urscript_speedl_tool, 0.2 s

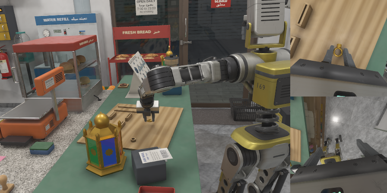R 613 187 1442, 0 100 0, 96 0 27, 110. L -5 552 1167, 5 90 44, 99 0 -11, 31. Base. Camera 603, -2 34 94, 100 5 0

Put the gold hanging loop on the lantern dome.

speedl(in_tool([0.000, 0.000, 0.000, 0.00, 0.00, 0.00]), a=5) # right
rq_move(0) # right
speedl(in_tool([0.016, -0.001, -0.006, 0.02, -0.79, -0.03]), a=5) # left
rq_move(214) # left
set_base([0.000, 0.000, 0.00])
